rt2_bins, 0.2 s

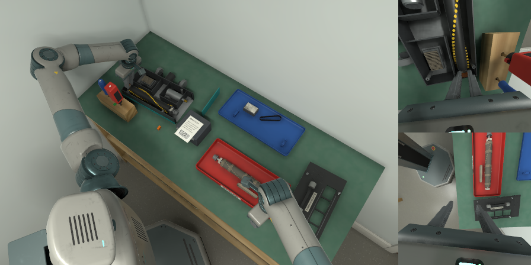R 504 -37 266, 0 0 -100, 94 33 0, 72. L 222 806 71, -23 12 -96, -80 -58 12, 19. Base. Camera 303 -175 1297, 10 43 -89, 93 -36 -7

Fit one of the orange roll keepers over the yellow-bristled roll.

0 128 128 128 128 128 128 111 131 130 127 128 128 128 255 128 128 128
